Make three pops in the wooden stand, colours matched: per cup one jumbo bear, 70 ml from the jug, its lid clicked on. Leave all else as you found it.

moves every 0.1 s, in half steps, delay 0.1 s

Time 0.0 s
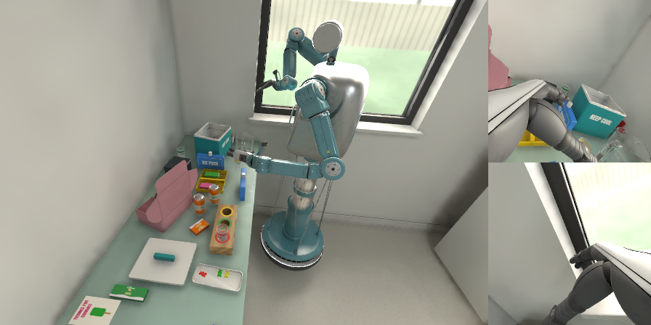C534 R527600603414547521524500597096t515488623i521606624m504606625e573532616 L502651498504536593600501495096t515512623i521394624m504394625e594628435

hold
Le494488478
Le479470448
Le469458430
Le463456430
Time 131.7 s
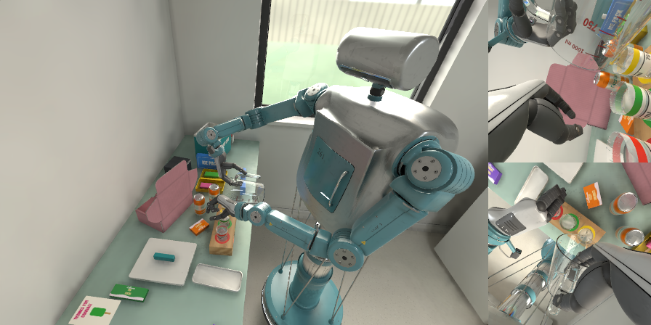C534 R503644434593528476470595496042t515519624i521576625m504576625e518604498 L474667402431572496552547429007t515468624i516438625m506456574e579637348

hold
hold
hold
hold
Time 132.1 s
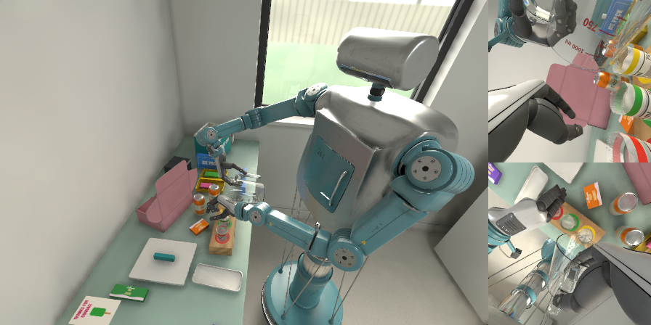C534 R503644434593528476470595496042t515519624i521576625m504576625e518604498 L474667402431572496552547429007t515468624i516438625m506456574e579637348

hold
R504500500500500502500
R508500500500500506500
R512502502498500508500
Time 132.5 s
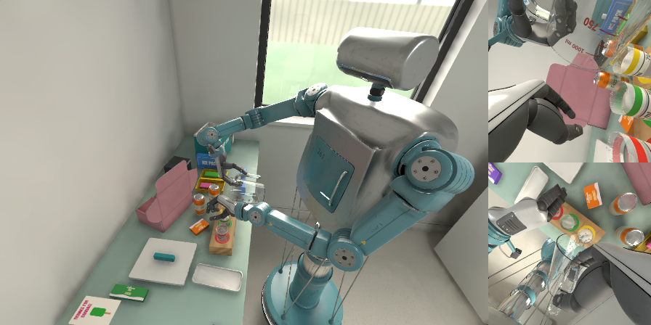C534 R503644434592530476469595496042t515519624i521576625m504576625e518604498 L473667402431572496552547429007t515468624i516438625m506456574e579637348

R512504502498500510500
R512502502498500508500 L500500500500500502500
R508502502498500506500
hold
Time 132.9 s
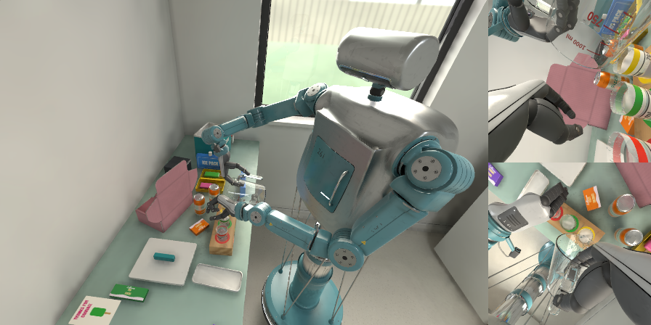C534 R505645434590535475462593495042t515519624i521576625m504576625e520604502 L474667402430571496552547429007t515468624i516438625m506456574e579637348

R502500500500500502500
Rt504531491
hold
hold
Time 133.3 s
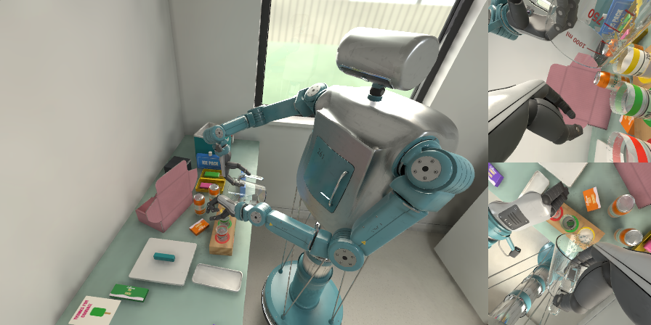C534 R506645434590537475461592495042t515519624i521576625m504576625e521604503 L473667402430571496552547429007t515468624i516438625m506456574e579637348

hold
hold
hold
hold
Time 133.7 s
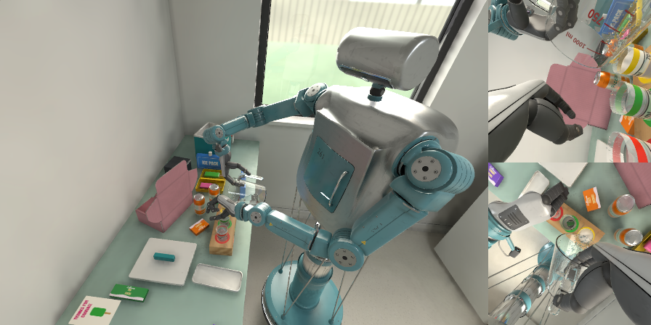C534 R506645434590537475461592495042t515519624i521576625m505576625e521604503 L473667402430571496552547429007t515468624i516438625m506456574e579637348

hold
hold
hold
hold
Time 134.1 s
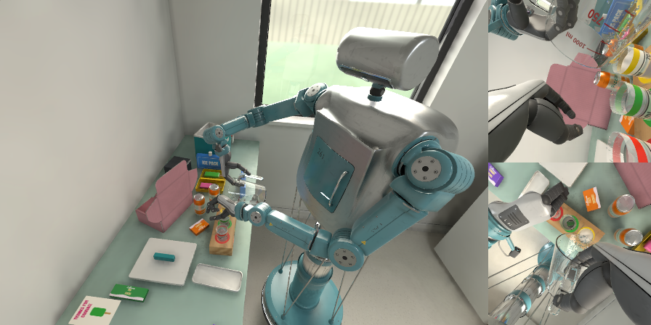C534 R506645434590537475461592495042t515519624i521576625m505576625e521604503 L473667402430571496552547429007t515468624i516438625m506456574e579637348

hold
hold
hold
hold
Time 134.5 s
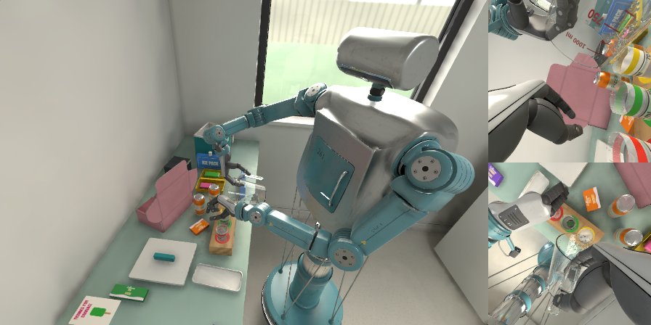C534 R506645434590537475461592495042t515519624i521576625m505576625e521604503 L473667402430571496552547429007t515468624i516438625m506456574e579637348

hold
hold
hold
hold
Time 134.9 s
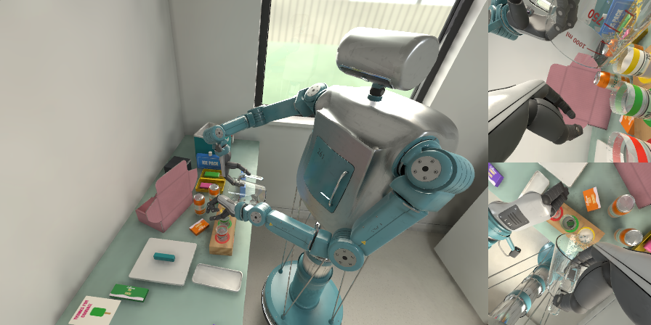C534 R506645434590537475461592495042t515519624i521576625m505576625e521604503 L473667402430571496552547429007t515468624i516438625m506456574e579637348

hold
hold
hold
hold
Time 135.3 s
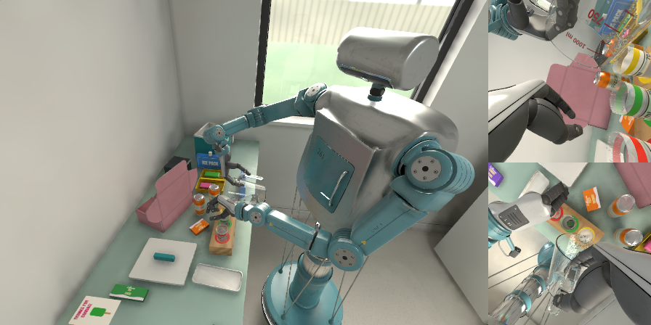C534 R506645434590537475461592495042t515519624i521576625m505576625e521604503 L473667402430571496552547429007t515468624i516438625m506456574e579637348

hold
hold
Rt505531491i499481496
hold
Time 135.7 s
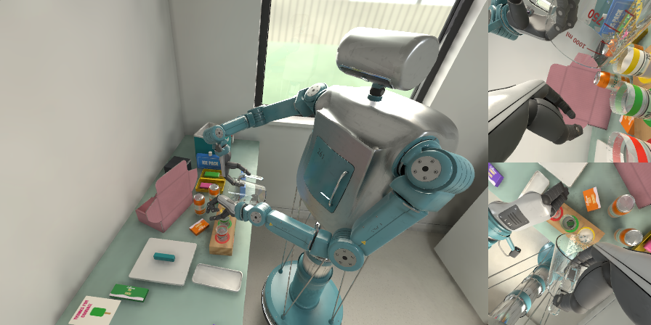C534 R506645434590537475461592495042t515519624i521576625m505576625e521604503 L473667402430571496552547429007t515468624i516438625m506456574e579637348

hold
hold
hold
hold
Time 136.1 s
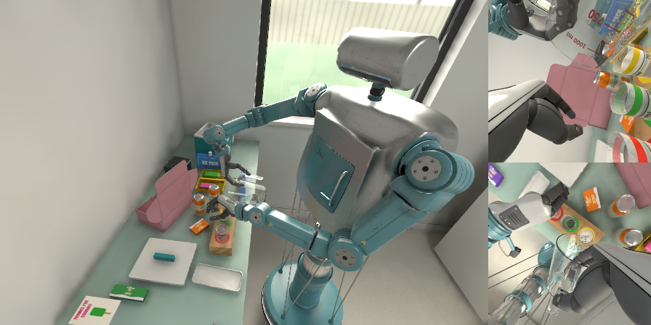C534 R506645434590537475461592494042t515519624i521576625m505576625e521604503 L473667402430571496552547429007t515468624i516438625m506456574e579637348

hold
hold
hold
hold
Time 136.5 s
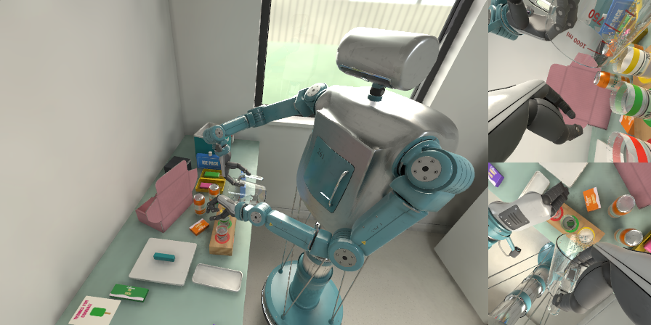C534 R506645434590537475461592494042t515519624i521576625m505576625e521604503 L473667402430571496552547429007t515468624i516438625m506456574e579637348

hold
hold
hold
hold
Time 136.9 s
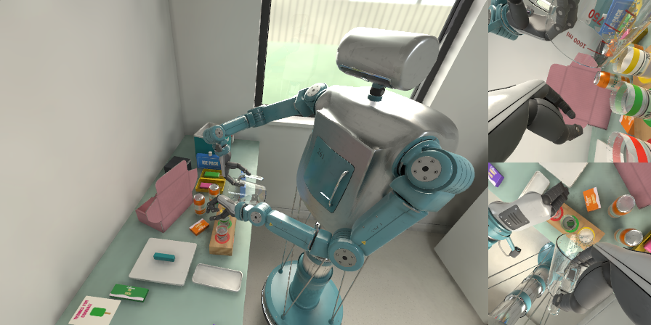C534 R506645434590537475461592494042t515519624i521576625m505576625e521604503 L473667402430571496552547429007t515468624i516438625m506456574e579637348

hold
hold
hold
hold
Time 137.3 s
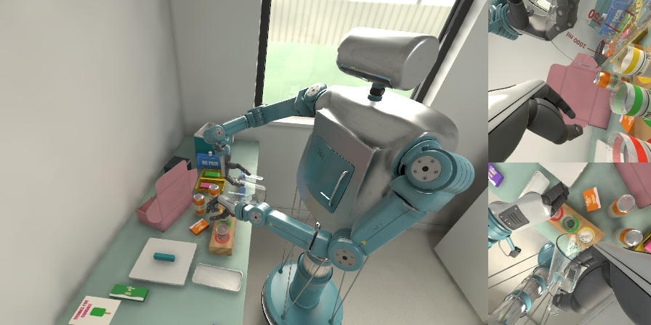C534 R506645434590537475461592494042t515519624i521576625m505576625e521604503 L473667402430571496552547429007t515468624i516438625m506456574e579637348

hold
hold
hold
hold
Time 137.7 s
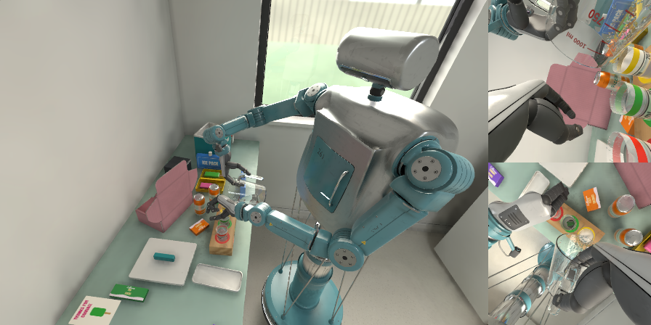C534 R506645434590537475461592494042t515519624i521576625m505576625e521604503 L473667402430571496552547429007t515468624i516438625m506456574e579637348

hold
hold
hold
hold
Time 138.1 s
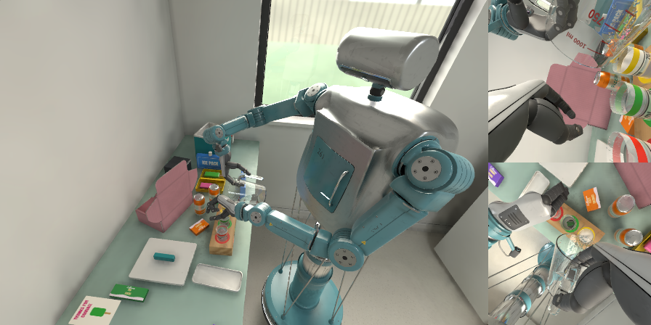C534 R506645434590537475461592494042t515519624i521576625m505576625e521604503 L473667402430571496552547429007t515468624i516438625m506456574e579637348

R498500500500500498500
hold
R496498500502500496500
R494498500502500494500
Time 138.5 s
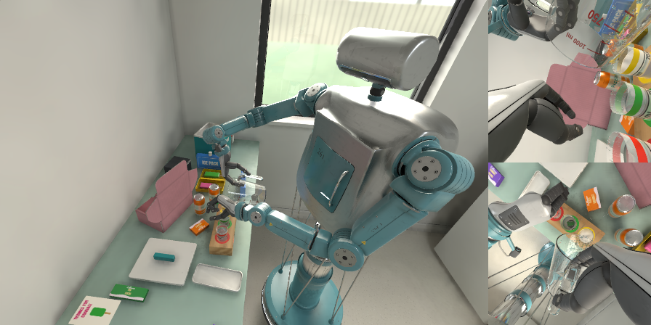C534 R506645434590536476462592494042t515519624i521576625m505576625e521604502 L474667402430571496552547429007t515468624i516438625m506456574e579637348

R492498498502500492500
R492498498502500492500
R490498498502500494500
R490498500502500494500
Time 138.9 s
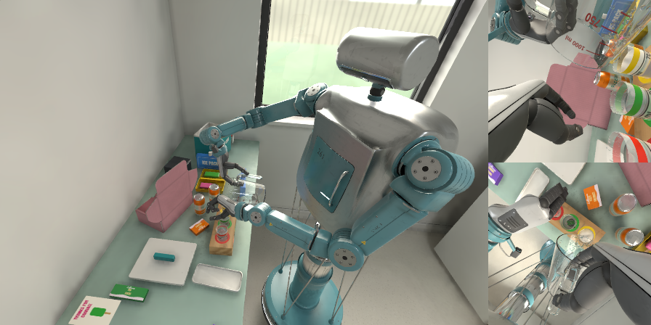C534 R504645434592532476466594495042t516519624i521576625m505576625e519604500 L473667402430571496552547429007t515468624i516438625m506456574e579637348

R492498500502500494500
R494500500502500494500
R496500500500500494500
R496500500500500496500
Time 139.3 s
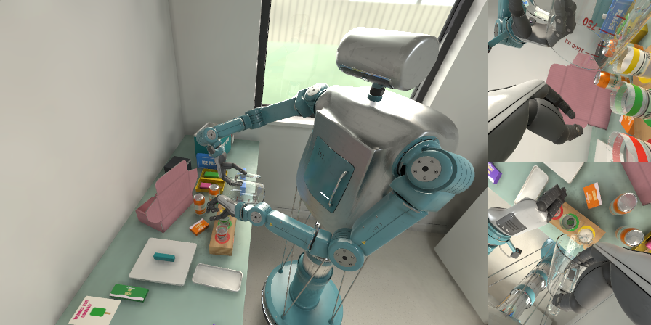C534 R502644434593528476470595496042t516519624i521576625m505576625e518604498 L473667402430571496552547429007t515468624i516438625m506456574e579637348

hold
hold
hold
hold
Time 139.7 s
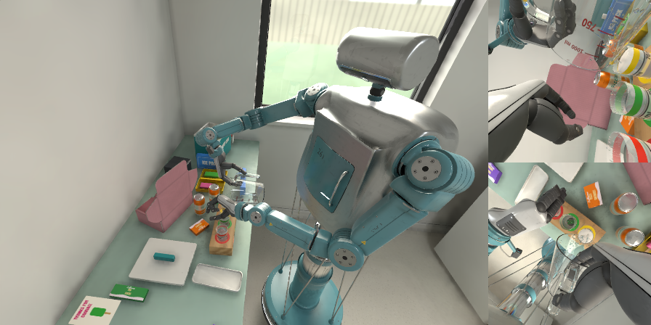C534 R502644434593527476471596496042t516519624i521576625m505576625e517604497 L474667402430571496552547429007t515468624i516438625m506456574e579637348

R500500500
hold
Rt503531491m500489497
hold
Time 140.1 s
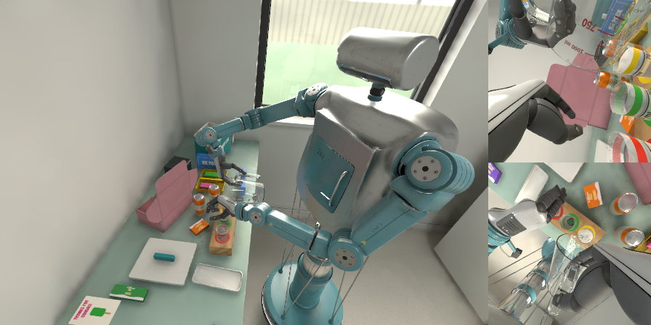C534 R502644434593527476471596496042t516519624i521576625m505576625e517604497 L473667402430571496552547429007t515468624i516438625m506456574e579637348

R504500500500500502500
R508502500500500506500
R512502502498500508500
R514504504498500508500
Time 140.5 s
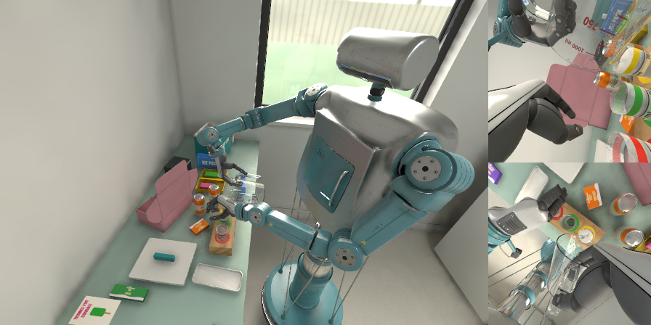C534 R503644434592530476468595496042t516519624i521576625m505576625e518604498 L473667402430571496552547429007t515468624i516438625m506456574e579637348

R512504502498500508500
R510502502500500506500
R506502500500500504500
R502500500
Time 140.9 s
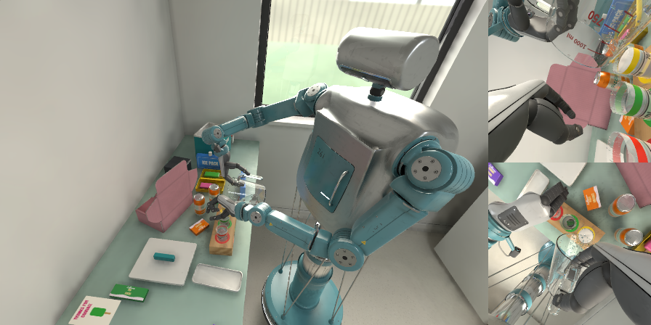C534 R506645434590535476462593495042t515519624i521576625m505576625e520604502 L474667402430571496552547429007t515468624i516438625m506456574e579637348

hold
R498500500500500498500
R500500500
hold
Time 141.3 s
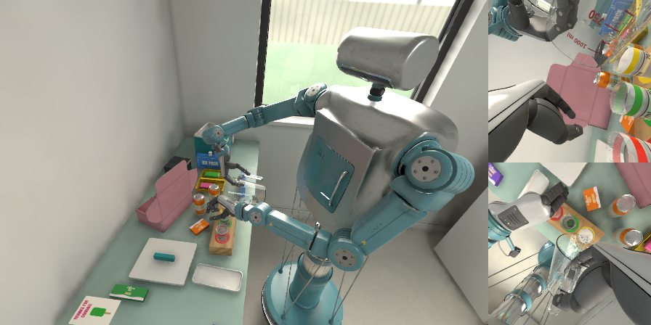C534 R505645434590536476462592495042t515519624i521576625m505576625e520604502 L473667402430571496552547429007t515468624i516438625m506456574e579637348

hold
hold
hold
hold
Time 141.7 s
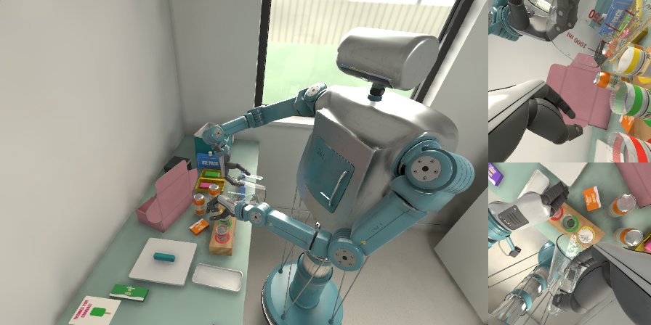C534 R506645434590536476462592495042t515519624i521576625m505576625e520604502 L473667402430571496552547429007t515468624i516438625m506456574e579637348

hold
hold
hold
hold
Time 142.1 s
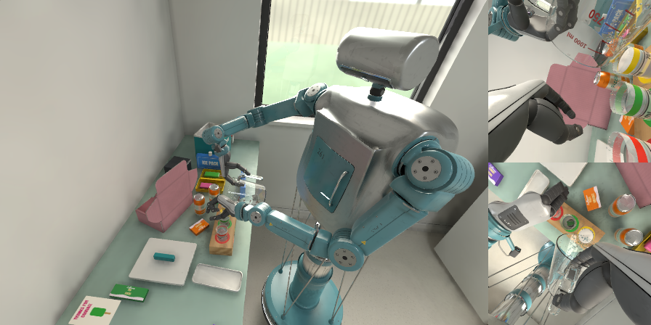C534 R506645434590536476462592495042t515519624i521576625m505576625e520604502 L473667402430571496552547429007t515468624i516438625m506456574e579637348

hold
hold
hold
hold
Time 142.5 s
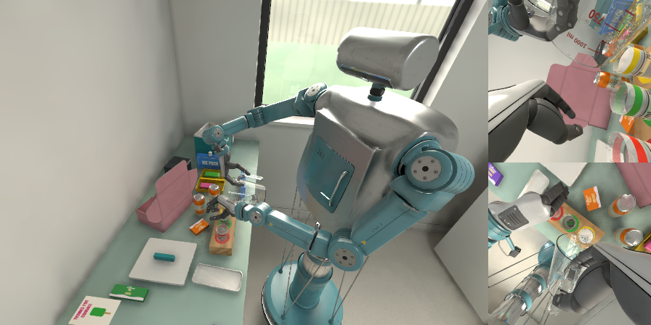C534 R506645434590536476462592495042t515519624i521576625m505576625e520604502 L473667402430571496552547429007t515468624i516438625m506456574e579637348

hold
hold
hold
hold
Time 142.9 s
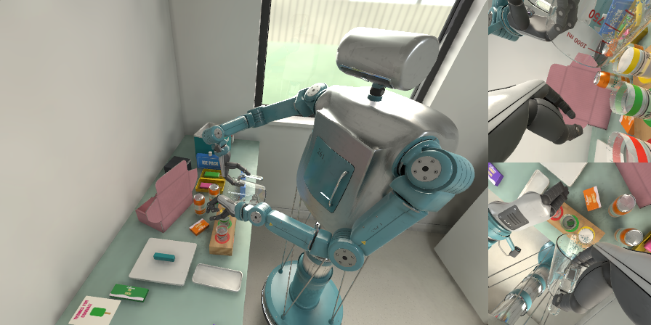C534 R506645434590536476462592495042t515519624i521576625m505576625e520604502 L473667402430571496552547429007t515468624i516438625m506456574e579637348

hold
hold
hold
hold
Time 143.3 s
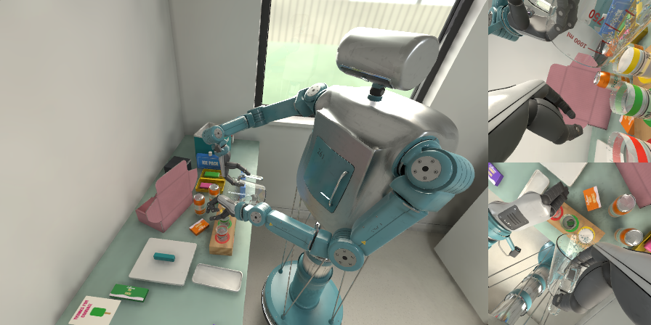C534 R506645434590536476462592495042t515519624i521576625m505576625e520604502 L473667402430571496552547429007t515468624i516438625m506456574e579637348

hold
hold
hold
hold
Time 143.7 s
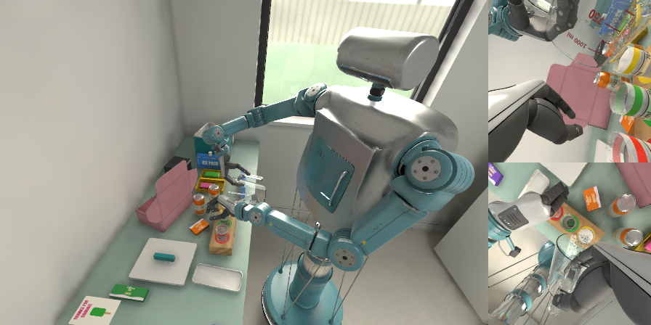C534 R506645434590536476462592495042t515519624i521576625m505576625e520604502 L473667402430571496552547429007t515468624i516438625m506456574e579637348

hold
hold
Rt502531491
hold
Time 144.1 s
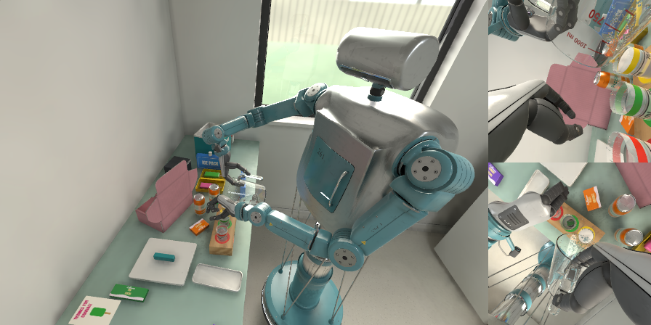C534 R506645434590536476462592495042t515519624i521576625m505576625e520604502 L473667402430571496552547429007t515468624i516438625m506456574e579637348

hold
hold
hold
hold
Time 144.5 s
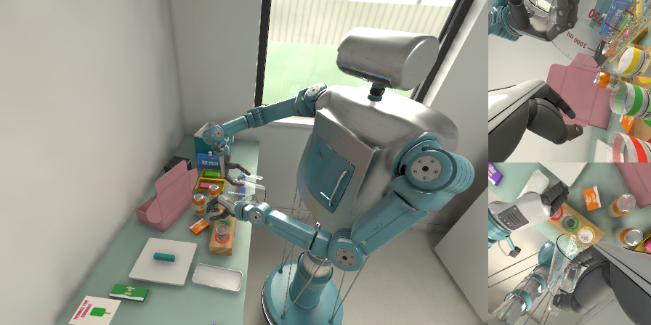C534 R506645434590536476462592495042t515519624i521576625m505576625e520604502 L473667402430571496552547429007t515468624i516438625m506456574e579637348

hold
hold
hold
hold
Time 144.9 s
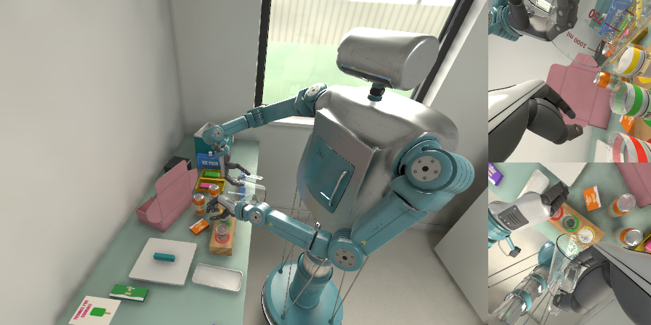C534 R506645434590536476462592495042t515519624i521576625m505576625e520604502 L473667402430571496552547429007t515468624i516438625m506456574e579637348

hold
hold
hold
hold
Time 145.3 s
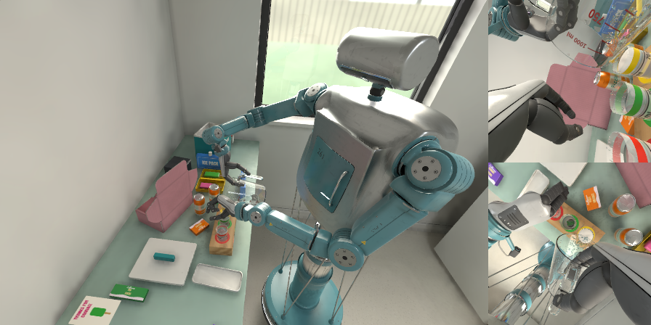C534 R506645434590536476462592495042t515519624i521576625m505576625e520604502 L473667402430571496552547429007t515468624i516438625m506456574e579637348

hold
hold
hold
hold
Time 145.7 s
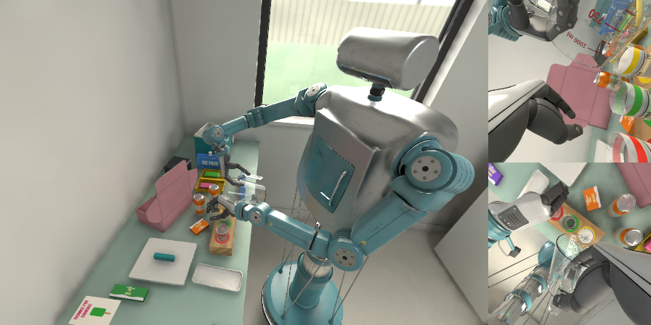C534 R506645434590536476462592495042t515519624i521576625m505576625e520604502 L473667402430571496552547429007t515468624i516438625m506456574e579637348

hold
hold
hold
hold
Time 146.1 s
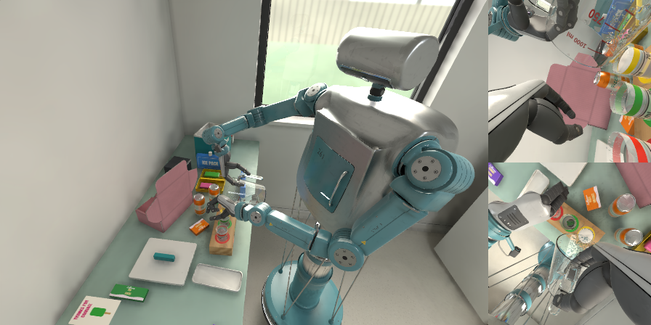C534 R506645434590536476462592495042t515519624i521576625m505576625e520604502 L473667402430571496552547429007t515468624i516438625m506456574e579637348

hold
hold
hold
hold
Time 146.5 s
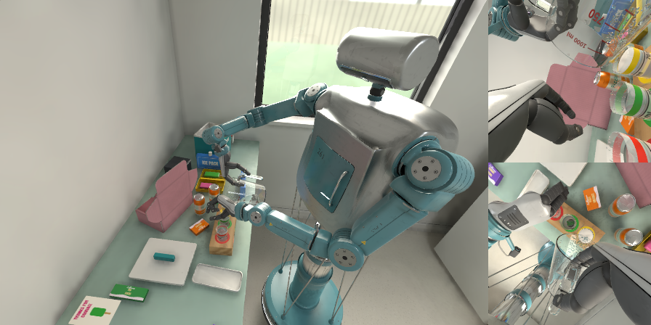C534 R506645434590536476462592495042t515519624i521576625m505576625e520604502 L473667402430571496552547429007t515468624i516438625m506456574e579637348

hold
hold
hold
hold
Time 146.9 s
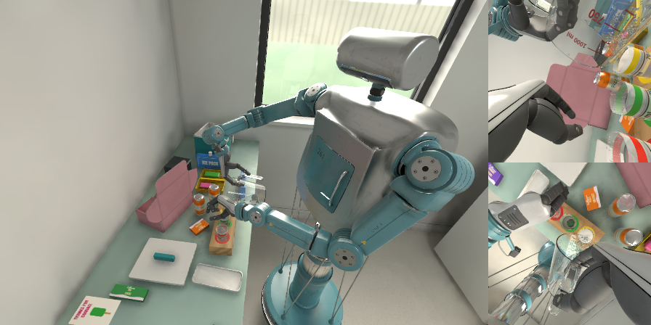C534 R506645434590536476462592495042t515519624i521576625m505576625e520604502 L473667402430571496552547429007t515468624i516438625m506456574e579637348

hold
hold
hold
hold
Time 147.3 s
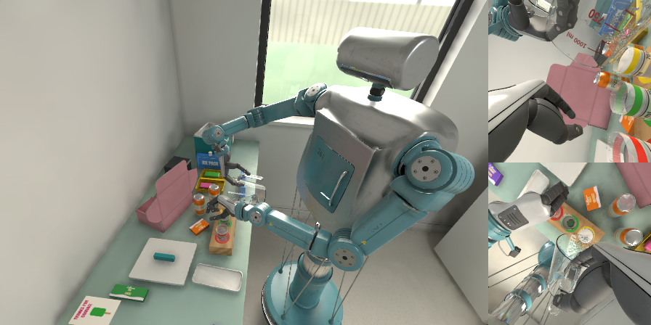C534 R506645434590536476462592495042t515519624i521576625m505576625e520604502 L473667402430571496552547429007t515468624i516438625m506456574e579637348

hold
hold
hold
hold
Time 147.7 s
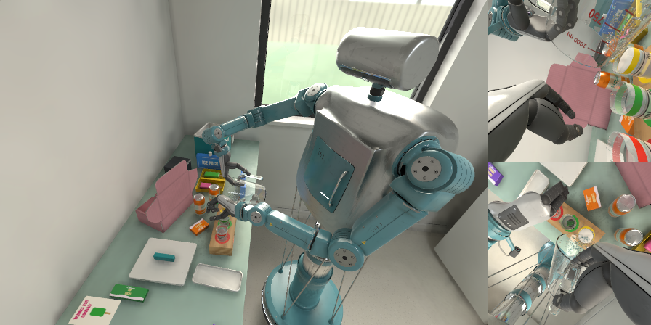C534 R506645434590536476462592495042t515519624i521576625m505576625e520604502 L473667402430571496552547429007t515468624i516438625m506456574e579637348

hold
hold
hold
hold
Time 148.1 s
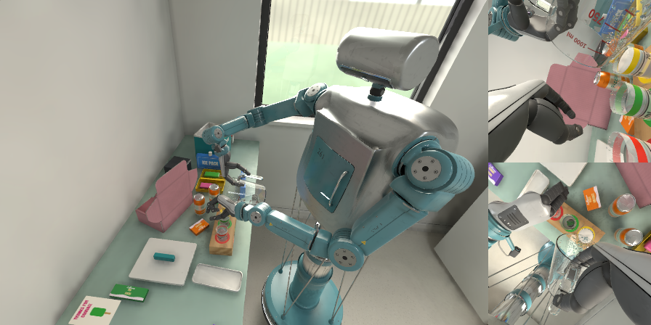C534 R506645434590536476462592495042t515519624i521576625m505576625e520604502 L473667402430571496552547429007t515468624i516438625m506456574e579637348

hold
hold
hold
hold
